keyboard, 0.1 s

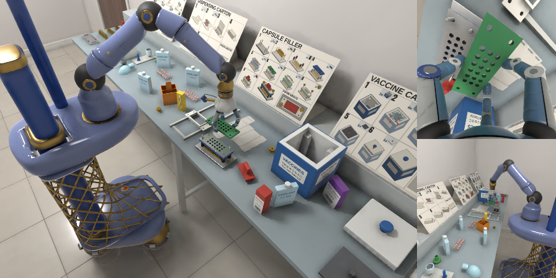R 70 791 916, 2 100 1, 73 -2 68, 66, tips 0 -49 147, 31 20 147, -31 20 147. Base. Camera 906, 0 69 72, 100 0 0

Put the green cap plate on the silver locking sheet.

> a3 f2 s7 x15
